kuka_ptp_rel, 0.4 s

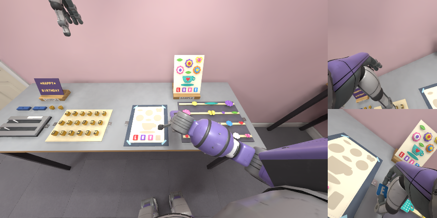R joints 22 33 -46 118 0 -84 63, 385 -127 55, 0 0 -100, 98 -19 0, 17, tips 17 23 107, 18 66 108, 6 44 67, -10 41 59. L joints 99 34 -49 85 58 -103 36, 553 182 492, 0 0 -100, -100 0 0, 96, tips 15 12 123, 21 -106 124, 4 -106 125, -13 -107 122. Torso joints 532. Base. Head -11 52. Camera 87 -15 596, 61 -12 -78, -20 -98 0

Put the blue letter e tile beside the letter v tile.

R: PTP_REL {A1 -0.28, A2 -9.59, A3 -8.15, A4 -3.98, A5 -9.57, A6 -3.73, A7 4.34}
R: GRIP(13.3)
L: PTP_REL {A1 0.06, A2 -0.02, A3 0.01, A4 0.03, A5 0.00, A6 -0.05, A7 0.03}
